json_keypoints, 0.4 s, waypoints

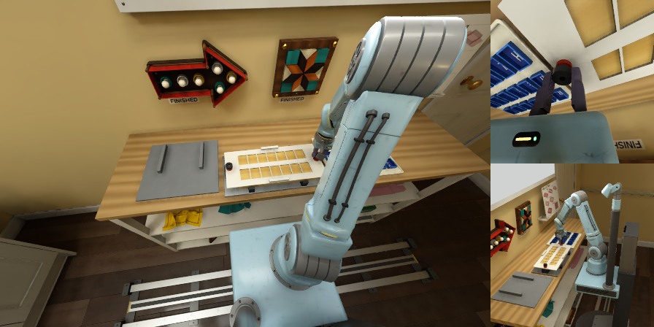R 414 -179 81, -1 1 -100, 29 96 0, 27. Base. Camera 13 175 614, 59 -8 -80, -13 -99 0
{"arm": {"points": [416.0, -180.3, 201.1, 407.5, -202.0, 81.0, 421.0, -157.0, 81.1]}, "base": [0.0, 0.0, 0.000]}

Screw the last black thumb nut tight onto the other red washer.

{"arm": {"points": [424.2, -189.2, 200.0, 413.5, -191.5, 80.0, 433.4, -185.0, 80.0]}, "base": [0.0, 0.1, 0.000]}
